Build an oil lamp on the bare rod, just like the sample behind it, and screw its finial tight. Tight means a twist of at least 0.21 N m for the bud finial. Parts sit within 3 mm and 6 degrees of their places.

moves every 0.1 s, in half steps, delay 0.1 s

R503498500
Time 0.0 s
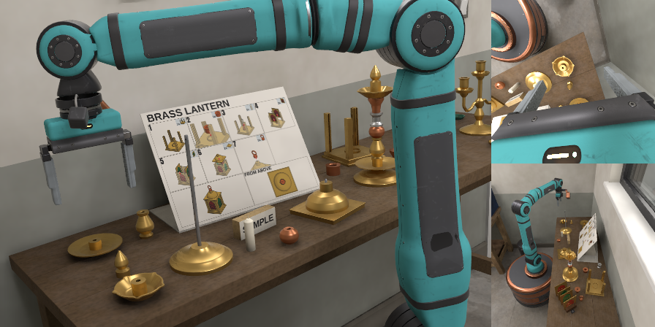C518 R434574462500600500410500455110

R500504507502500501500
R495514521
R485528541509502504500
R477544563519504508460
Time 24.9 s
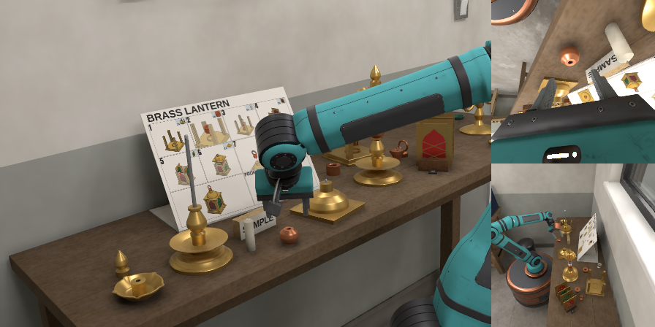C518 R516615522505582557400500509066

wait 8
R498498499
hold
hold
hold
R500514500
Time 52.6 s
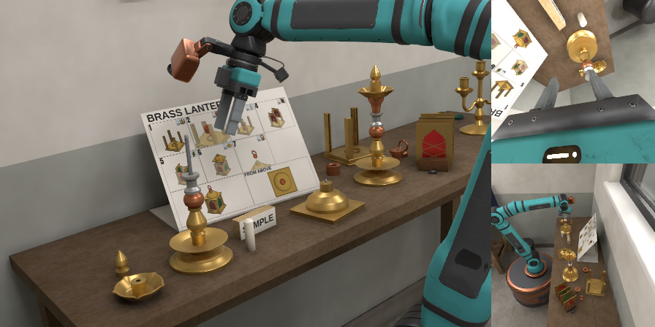C518 R488568529464592486535499406058

R584492606503514492500
R585496608503516492500
R585496608503516492500
R585496608503514492500
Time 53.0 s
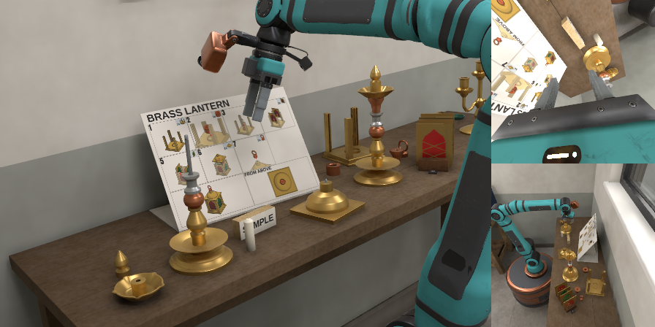C518 R503567549466594490527499404058

R584498606503514492500
R584500606503514492500
R584502606503516492500
R584504609503516492500
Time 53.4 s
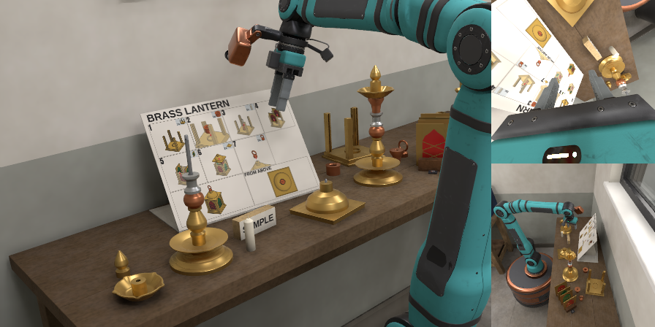C518 R518566568469595494518499402058

R583504608503516492500
R583506608501514491500
R583508608501514491500
R581510610501514491500
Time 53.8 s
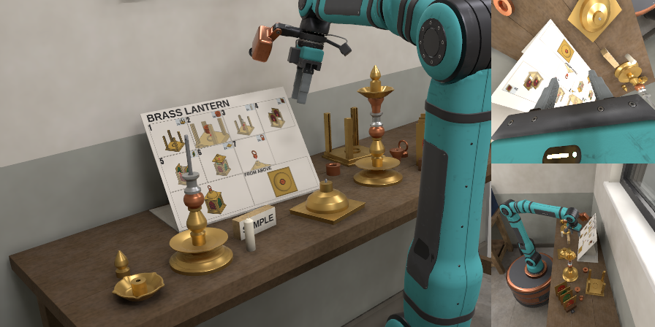C518 R531567585472596497510499400058

R581512610503516492500
R581516610501516491500
R580518609500516493500
R580520609500514493500
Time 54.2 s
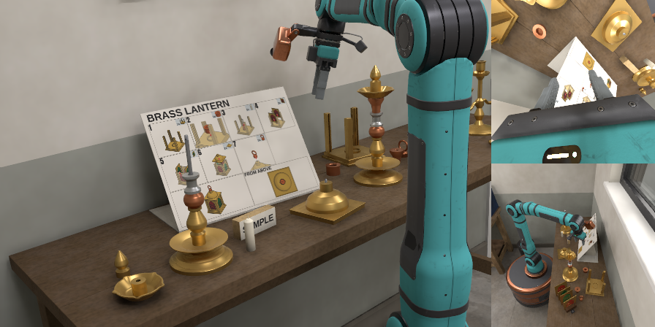C518 R547569608476597500499499400058

R582522605500514493500
R583524604501516491500
R587526599501516491500
R593532591501516491500
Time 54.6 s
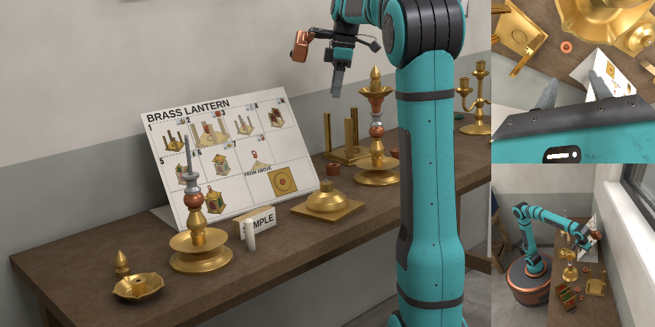C518 R561573627480598501489499401058

R601538575500514493500
R611544555500514493500
R616552534499512492500
R617558515500512493500
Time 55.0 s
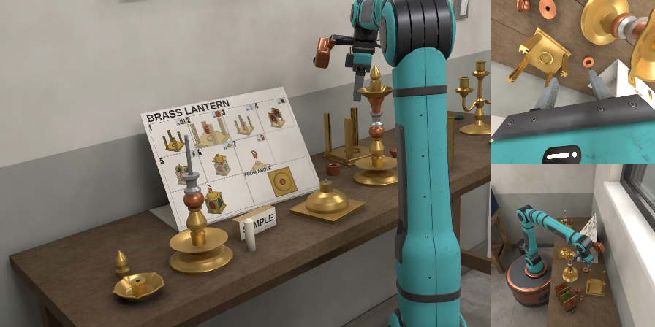C518 R580581640484599502480499402058

R610570505500512493500
R602584499500510493500
R580594501499508494500
R558598505501506496500
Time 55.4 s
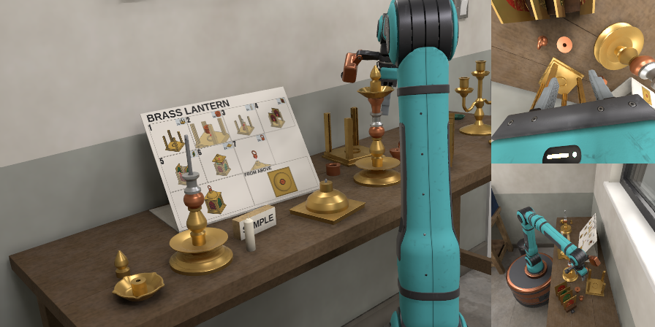C518 R599594642488599503474500403058

R534586504
R516566502
R504540498
R501520498
